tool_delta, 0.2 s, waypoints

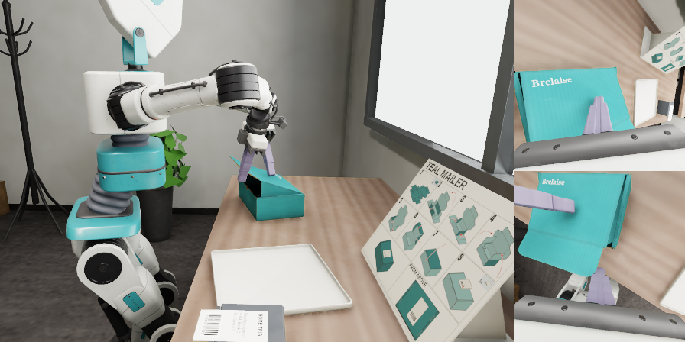R -43 320 1124, -24 94 23, 27 30 -92, 0. L 54 338 1256, 20 82 -54, 28 -58 -76, 0. Base. Camera 1249, 0 26 97, 100 -1 0

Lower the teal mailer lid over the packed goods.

R493467518504478505500 L499492513500500500500 B500500500
